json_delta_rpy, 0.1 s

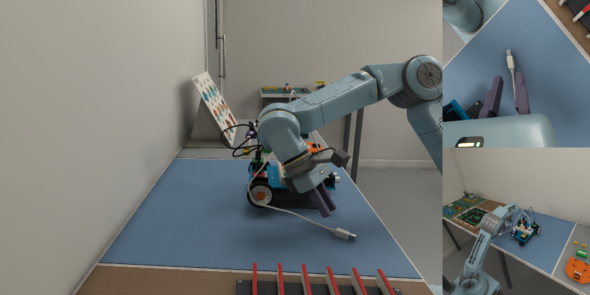R 458 41 58, -50 28 -82, 49 87 0, 23. Base. Camera 609 675 376, 9 -95 -29, -100 -9 -1

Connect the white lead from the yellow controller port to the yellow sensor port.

{"arm": {"position": {"x": -4.1, "y": 1.0, "z": -5.4}, "rotation": {"roll": -0.4, "pitch": -0.9, "yaw": 0.0}}}
